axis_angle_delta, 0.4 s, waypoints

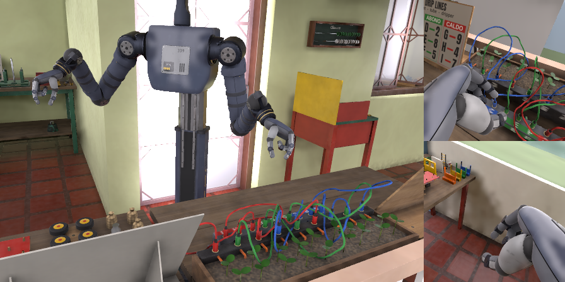R 419 -414 312, 36 16 -92, 74 -65 17, 15, tips 15 25 124, 15 68 126, 6 43 74, -10 40 66, -21 39 59. L 401 486 225, 65 3 -76, -1 -100 -4, 15, tips 15 -25 125, 15 -68 126, 6 -43 74, -10 -40 66, -22 -39 60. Base. Camera 1451 557 611, -91 -26 -32, -29 96 4

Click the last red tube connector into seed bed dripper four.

right position: 0.0 0.0 0.2; gripper: 1.5; thumb: 0.0 0.0 0.0; index: 0.0 0.0 0.0; middle: 0.0 0.0 0.0; ring: 0.0 0.0 -0.1; little: 0.0 0.0 0.0
left position: -4.9 -9.3 -3.5; rotation: -0.02 0.15 -0.99 15.9; gripper: 1.6; thumb: 0.0 0.0 0.0; index: 0.0 0.0 0.0; middle: 0.0 0.0 0.0; ring: 0.0 0.0 0.0; little: 0.0 0.0 0.0
base: 0.0 0.0 0.0
